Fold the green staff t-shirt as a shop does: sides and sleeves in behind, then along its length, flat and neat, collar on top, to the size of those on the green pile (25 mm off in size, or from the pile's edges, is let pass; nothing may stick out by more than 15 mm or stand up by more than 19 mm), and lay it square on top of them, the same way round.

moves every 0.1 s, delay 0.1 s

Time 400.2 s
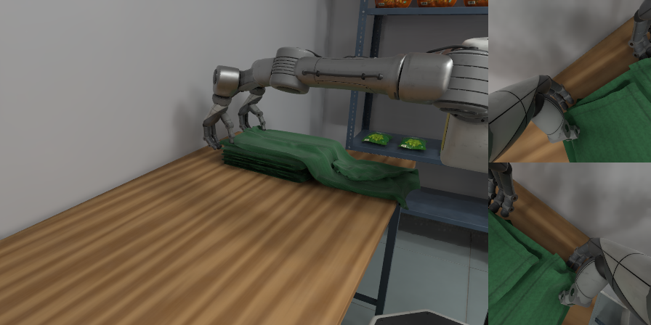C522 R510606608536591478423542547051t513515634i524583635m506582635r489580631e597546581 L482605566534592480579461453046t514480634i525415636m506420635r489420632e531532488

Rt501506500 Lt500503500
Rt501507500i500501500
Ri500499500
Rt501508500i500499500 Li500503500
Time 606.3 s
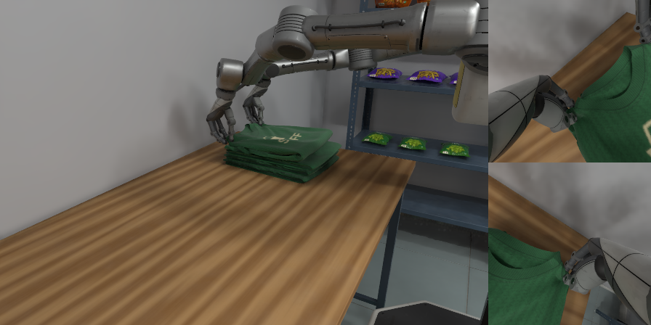C522 R514598607533591476427541555000t518547632i526561635m506560635r489556631e606532596 L486599558533592478575460447002t517457633i526440635m506437635r489445631e532510483

R500499499t501514495i497489496m500495498r500501500 L500499499501500502500t502482493i497513495m500508497r500499500e503501505
R500500500501500501500t499503499i498495498m500499499r500504500 L500499499501500502500t500493498i498506498m500504499r500496500
R500500500t498492502i499501500m501503500r500507500 L500499500502500503500t499503501i499499500m500501500r500492500
R500500500501500502500m501502500r500505500 L500500499502500503500t499503501r500494500
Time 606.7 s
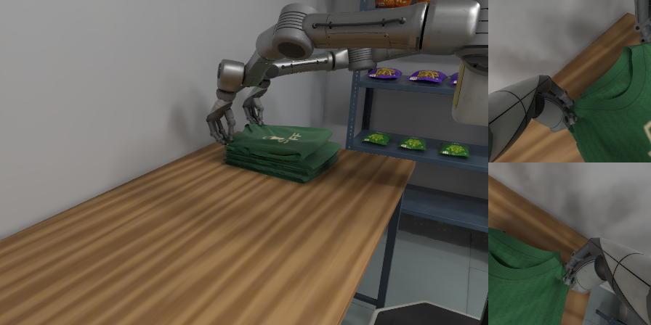C522 R514598607532592476427540555000t518547632i526561635m506560635r489557631e605533595 L486599558531593479576463447003t517458634i526439636m507437636r489443631e532509483

R499499500501500502500t498489502i499505501m500505501r500506500 L500500500502500503500t499506500i499495499m500498499r500494500
R500500500502500502500t499495501i500502500m500502500r500502500 L500500499502500502500t500502500i500499499m500501499r500499500
R500499500502500502500t499495500i500504500m500504500r500504500 L500499500502500502500t499504500i500496500m500498499r500497500
R500499500502500502500t500500499i500501500m500501500r500501500 L500499500502500502500i500499501m500498500
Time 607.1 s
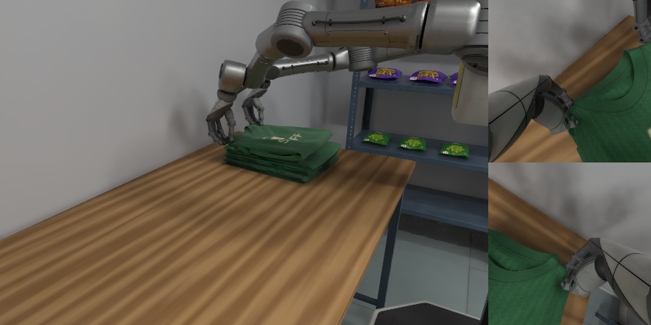C522 R513599608530593478426537555012t516536634i525564636m506564635r489564631e606533596 L485600559527594481577467446012t516464634i525436635m507436635r489436631e531507482

R500499501501500502500t500497500i500504500m500504500r500504500 L500499500501500503500t499506500i500496501m500494500r500495500
R500500500501500502500t500499500i500501500m500501500r500502500 L500500499501500502500t500503499i500499500m500499500r500499500
R499499500502500503500t499496500i500504500m500504500r500505500 L499499500502500502500t500503499i500497499m500497500r500496500
R499499500502500503500t500499500i500501500m500501500r500501500 L499499500502500502500t500499500i500499500m500499500r500499500
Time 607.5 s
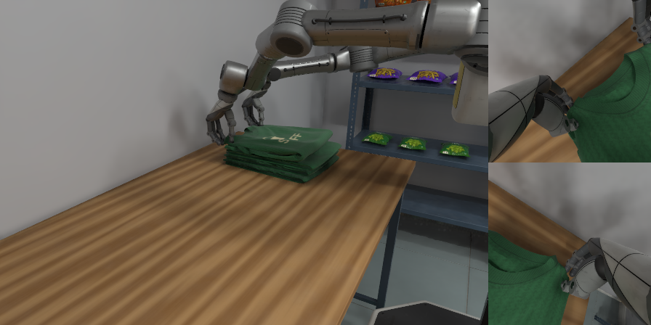C522 R512599608528594480425534556017t516534634i525567635m507567635r489568631e607534597 L484600559524595483578470445020t515469634i525433636m507432635r489432631e530507481

R500499500502500503500t499496500i500504500m500504500r500504500 L499499500501500502500t500502500i500495500m500496500r500495500
R500499500502500502500t500499500i500501500m500501500r500501500 L500499500501500502500t500501500i500498500m500498500r500498500
R500499500502500503500t499496500i500504500m500504500r500504500 L500499500502500502500t499504500i500495500m500495500r500495500
R499499500502500503500t500499500i500501500m500501500r500501500 L499499500t500501500i500499500m500499500r500499500
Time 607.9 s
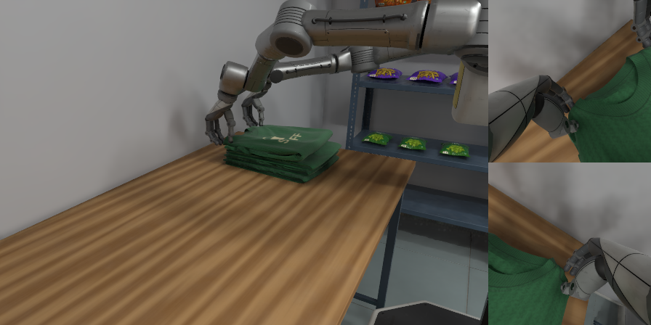C522 R511599609524596483423530557024t515531634i525570635m507571635r489571631e608535598 L483600560522596485579473445025t515470634i525429635m507429635r489428631e530507481

R500499500502500503500t499496500i500504500m500504500r500504500 L499499500501500502500t499503500i500496500m500496500r500496500
R500499500502500502500t500499500i500501500m500501500r500501500 Lt500501500i500499500m500499500r500499500
R501499500501500502500t499496500i500504500m500504500r500504500 L501499499t499504500i500496500m500496500r500496500
R500498500501500502500t499494500i500506500m500506500r500505500 L500499499t499505500i500495500m500495500r500495500
